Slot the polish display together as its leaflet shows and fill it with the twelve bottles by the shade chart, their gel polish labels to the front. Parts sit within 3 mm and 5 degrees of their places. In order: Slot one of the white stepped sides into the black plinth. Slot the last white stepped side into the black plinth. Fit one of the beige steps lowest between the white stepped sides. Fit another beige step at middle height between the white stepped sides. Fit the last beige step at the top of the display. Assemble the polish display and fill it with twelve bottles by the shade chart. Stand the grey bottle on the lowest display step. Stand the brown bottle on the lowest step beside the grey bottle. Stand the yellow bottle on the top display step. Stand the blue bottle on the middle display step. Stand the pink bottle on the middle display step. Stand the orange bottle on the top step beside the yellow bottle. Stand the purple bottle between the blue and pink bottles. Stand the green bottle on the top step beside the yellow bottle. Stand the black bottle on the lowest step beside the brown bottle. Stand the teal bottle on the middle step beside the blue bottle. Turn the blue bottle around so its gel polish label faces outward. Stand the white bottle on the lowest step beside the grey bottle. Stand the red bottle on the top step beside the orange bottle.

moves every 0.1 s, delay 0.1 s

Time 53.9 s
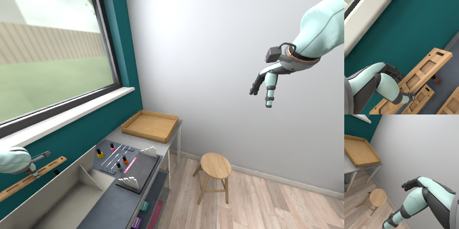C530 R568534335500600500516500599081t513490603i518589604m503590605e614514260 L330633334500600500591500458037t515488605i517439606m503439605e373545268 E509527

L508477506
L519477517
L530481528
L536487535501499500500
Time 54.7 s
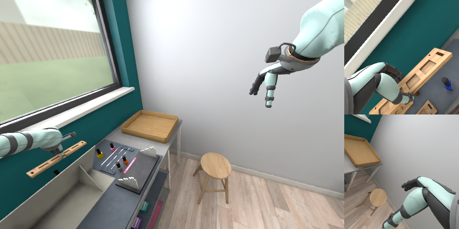C530 R568534334500600500516500599081t513490603i518589604m503590605e614514259 L353622358501600501592499460037t515488605i517439606m503439605e379546280 E509527

R501498497 L538494536502499500500e522507533
L538494536502499500500
L537494537501499500500
L537495536501499499500
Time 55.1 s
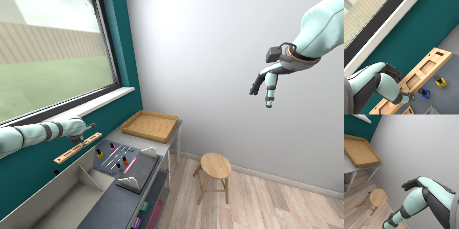C530 R568534334500600500516500599081t513490603i518589604m503590605e614514259 L367621373502600503592499462037t515488605i517439606m503439605e386549291 E509527

L538495536502499499500
L539496535502499500500
L541498530502499500500
L545503522502499500500
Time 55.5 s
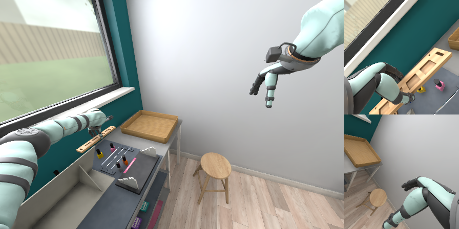C530 R568534334500600500516500599081t513490603i518589604m503590605e614514259 L384620389503600504593499463037t515488605i517439606m503439605e402555304 E509527

L548509512
L547515497501499500500
L544520484e504499503
L538523475
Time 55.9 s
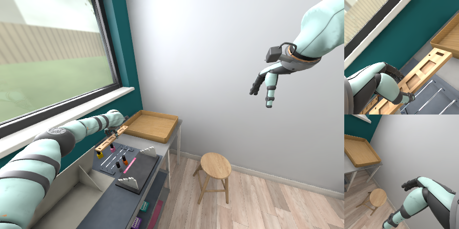C530 R568534334500600500516500599081t513490603i518589604m503590605e613514259 L404626393503600506594499465037t515488605i517439606m503439605e413559310 E509527

L535524470
L535525469
L534526469
L534527469
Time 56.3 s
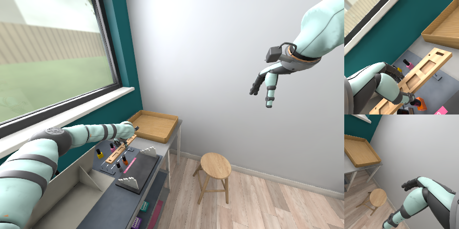C530 R568534334500600500516500599081t513490603i518589604m503590605e614514259 L421637381503600506594499465037t515488605i517439606m503439605e412558310 E509527

L531528470
L523525477e511512504
L515521486e512511504
L507512493
